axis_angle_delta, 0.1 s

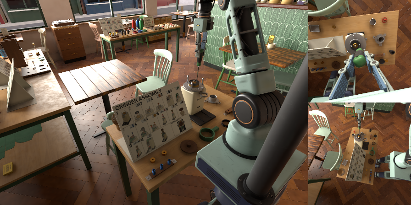R 513 -283 405, -1 -1 -100, 15 -99 1, 32. Base. Camera -136 486 734, 68 -46 -57, -58 -82 -3

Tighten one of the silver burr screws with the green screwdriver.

position: 0.1 0.1 -0.2; rotation: 0.00 0.00 -1.00 26.5; gripper: 0.0
base: 0.0 0.0 0.0
